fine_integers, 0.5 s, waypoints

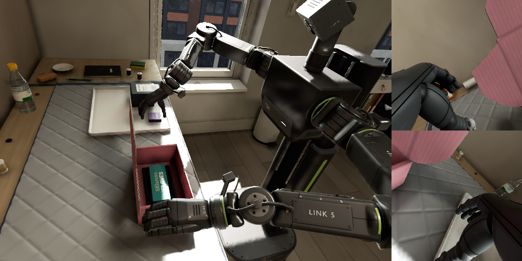R 559 -167 114, 0 1 -100, 100 -2 0, 75, tips 13 -5 105, 18 83 105, 3 83 105, -11 84 102, -23 82 89. L 610 326 188, 49 -29 -82, -86 0 -51, 53, tips 12 -6 105, 18 -72 105, 3 -72 105, -10 -73 102, -23 -74 92. Base. Camera 672 596 644, -29 -74 -60, -95 27 13
55861,-16709,11440,-22382,-21992,-75,7537,1282,-482,10469,1790,8321,10508,349,8309,10506,-1088,8387,10248,-2292,8206,8885,61043,32626,18821,-19255,20901,-8538,5337,1243,-633,10459,1768,-7247,10528,346,-7215,10529,-1040,-7272,10220,-2269,-7421,9163,0,0,0

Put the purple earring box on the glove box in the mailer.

53055,-29542,8234,-22965,-21441,11,7512,1289,-477,10472,1780,8260,10511,350,8356,10503,-1084,8407,10245,-2318,8345,8863,61026,32576,18854,-19258,20894,-8527,5337,1290,-682,10468,1765,-7258,10527,344,-7198,10527,-1043,-7255,10219,-2267,-7419,9165,6,-12,-1
